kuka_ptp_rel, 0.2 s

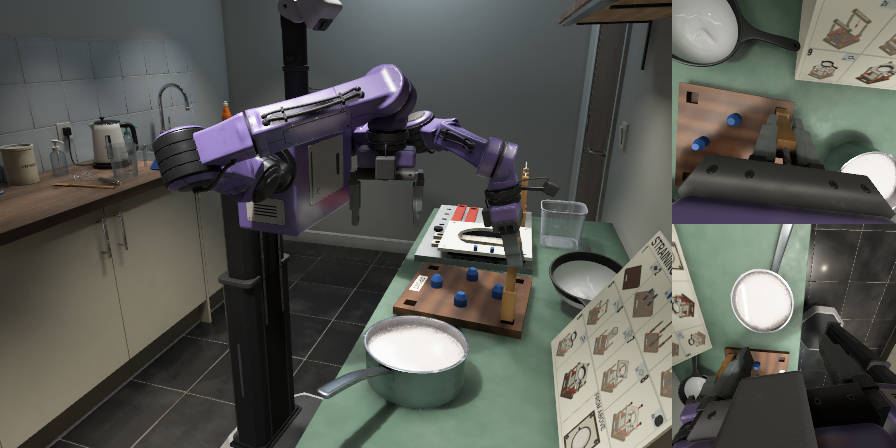R joints 154 72 50 112 67 131 -118, 410 -346 303, 0 0 -100, -96 -29 0, 94. L joints 103 -18 72 38 -50 -93 -98, 612 -117 170, 26 0 -97, 0 -100 0, 21. Torso joints 764. Base. Camera 684 -1131 578, -40 86 -32, 91 42 -2

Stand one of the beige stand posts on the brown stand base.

R: PTP_REL {A1 0.03, A2 0.07, A3 -0.04, A4 -0.01, A5 -0.06, A6 0.03, A7 -0.08}
L: PTP_REL {A1 -0.57, A2 0.11, A3 -0.52, A4 0.32, A5 -0.50, A6 0.92, A7 -0.13}
L: GRIP(0.2)
